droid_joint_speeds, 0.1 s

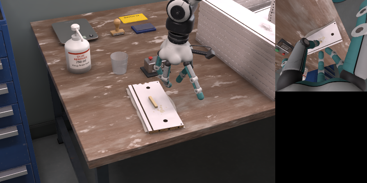R joints 9 30 125 -8 20 -44, 488 -77 142, 7 -6 -100, 73 69 1, 26, tips 0 -21 147, 113 -36 129, 12 17 147, -12 17 147, -112 -36 129. Torso joints 739. Camera 213 875 797, 31 -75 -58, -92 -38 0

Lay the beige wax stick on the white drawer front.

done
